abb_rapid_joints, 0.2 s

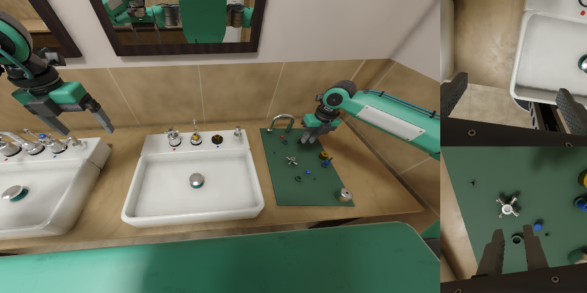R joints 71 71 -71 111 85 -93 42, 514 -404 171, 0 0 -100, -5 -100 0, 24. L joints 102 68 -77 121 -73 108 -123, 446 332 351, 0 0 -100, 0 -100 0, 110. Torso joints 642. Base. Camera 131 -6 628, 63 -5 -77, -8 -100 0
T_ROB_R: MoveAbsJ [71.0,71.2,-70.7,111.5,85.0,-93.2,41.9], vmax, fine, tool0;
T_ROB_R: g_MoveTo 23.6;
T_ROB_L: MoveAbsJ [102.0,68.0,-77.0,121.4,-73.2,108.0,-123.5], vmax, fine, tool0;
T_ROB_L: g_MoveTo 110.0;
Set_torso [642.3];
Set_base [0.0,0.0,0.0];

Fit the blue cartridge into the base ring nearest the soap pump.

T_ROB_R: MoveAbsJ [68.8,77.3,-70.2,109.7,85.2,-90.8,33.3], vmax, fine, tool0;
Set_base [0.1,0.1,0.0];
